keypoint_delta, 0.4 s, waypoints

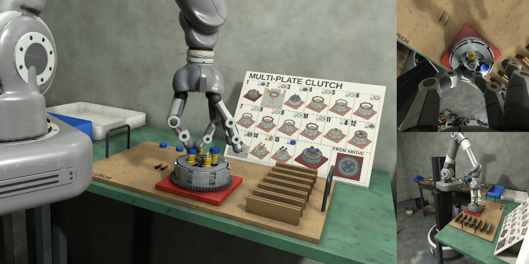R 7 229 797, 0 100 0, 99 0 15, 0, tips 0 -13 176, 30 95 176, 0 10 178, -30 96 176. Camera 360, 2 25 97, 100 -7 0

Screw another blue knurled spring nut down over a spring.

R498502499505500517496500485t500509496i500500500m500486494r500500500
